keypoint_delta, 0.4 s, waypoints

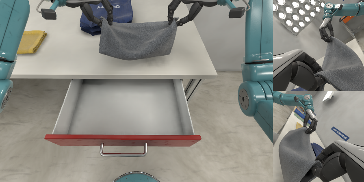R 133 242 449, -32 93 18, -81 -37 46, 3, tips 16 41 122, 21 58 124, 4 59 124. L -105 244 449, 32 93 19, -80 38 -47, 2, tips 16 -41 122, 21 -58 125, 4 -58 124. Base. Head 0 56. Camera 1218, 0 83 56, 100 0 0

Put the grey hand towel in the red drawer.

R502501500495498501502501497t501507498i499493498m500497499 L501500500503498502496501498t500492497i500508497m500503499 B482551501
